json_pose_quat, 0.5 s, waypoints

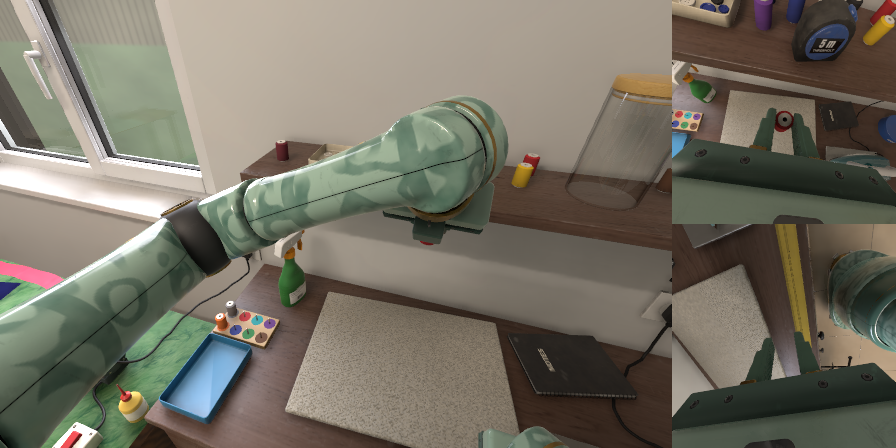R 316 -120 935, 24 1 -97, -97 -1 -24, 29. L 509 10 1234, 68 -4 -74, -5 -100 1, 23. Base. Head 18 34. Camera 125 27 1476, 79 26 -56, 31 -95 0
{"right": {"position": [0.316, -0.120, 0.935], "rotation": [0.090, -0.705, 0.699, -0.081], "gripper": 0.029}, "left": {"position": [0.509, 0.010, 1.234], "rotation": [0.015, 0.931, -0.023, 0.363], "gripper": 0.023}, "base": [0.000, 0.000, 0.000], "head": [0.314, 0.594]}

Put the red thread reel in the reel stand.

{"right": {"position": [0.316, -0.119, 0.935]}, "left": {"position": [0.494, 0.177, 1.132], "rotation": [-0.038, 0.926, 0.106, 0.359], "gripper": 0.017}, "head": [0.314, 0.596]}
